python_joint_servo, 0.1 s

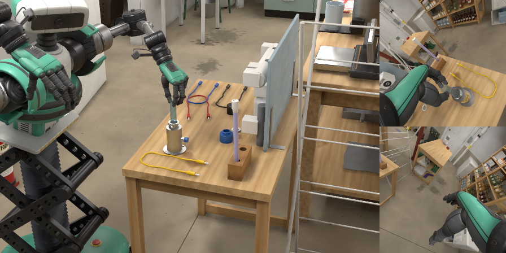R joints 41 108 15 95 108 -96 9, 382 -458 1234, 0 0 -100, 100 0 0, 96, tips 15 -12 123, 21 106 124, 4 106 125, -13 107 122, -28 104 102. L joints 112 77 -91 136 -101 63 -146, 436 171 956, 0 -1 -100, -87 48 -1, 15, tips 15 -31 124, 23 -61 125, 6 -61 125, -10 -43 56, -22 -42 51. Torso joints 189. Base. Camera 1074 -1441 1760, -30 83 -46, 94 33 -2
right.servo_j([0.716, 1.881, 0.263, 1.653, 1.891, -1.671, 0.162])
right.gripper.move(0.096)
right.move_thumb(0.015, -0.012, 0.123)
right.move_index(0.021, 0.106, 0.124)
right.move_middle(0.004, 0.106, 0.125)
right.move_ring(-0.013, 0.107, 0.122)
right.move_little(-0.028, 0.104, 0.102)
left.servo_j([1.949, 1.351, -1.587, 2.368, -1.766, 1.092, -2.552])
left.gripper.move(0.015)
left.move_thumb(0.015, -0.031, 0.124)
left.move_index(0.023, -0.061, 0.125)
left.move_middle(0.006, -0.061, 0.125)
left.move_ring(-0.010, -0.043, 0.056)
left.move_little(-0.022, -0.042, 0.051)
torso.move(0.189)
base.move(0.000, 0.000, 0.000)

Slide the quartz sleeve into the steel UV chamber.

left.servo_j([1.867, 1.359, -1.633, 2.381, -1.883, 1.021, -2.525])
left.gripper.move(0.000)
left.move_thumb(0.018, -0.055, 0.115)
left.move_index(0.021, -0.046, 0.120)
left.move_middle(0.006, -0.052, 0.122)
